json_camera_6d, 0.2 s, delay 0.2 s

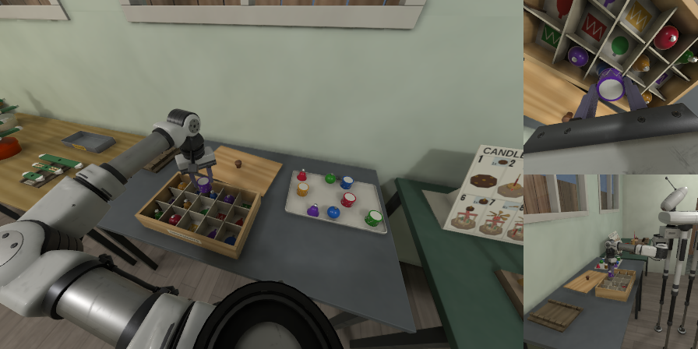R -208 24 622, 0 72 69, -88 33 -35, 44. Base. Camera 583, 0 -72 -70
{"arm": {"position": [-0.208, 0.024, 0.622], "rotation": [0.479, 0.607, -0.634, -0.878, 0.327, -0.349], "gripper": 0.044}, "base": [0.000, 0.000, 0.000]}

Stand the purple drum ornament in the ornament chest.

{"arm": {"position": [-0.309, 0.030, 0.618], "rotation": [0.486, 0.604, -0.632, -0.874, 0.332, -0.354], "gripper": 0.041}, "base": [0.000, 0.000, 0.000]}
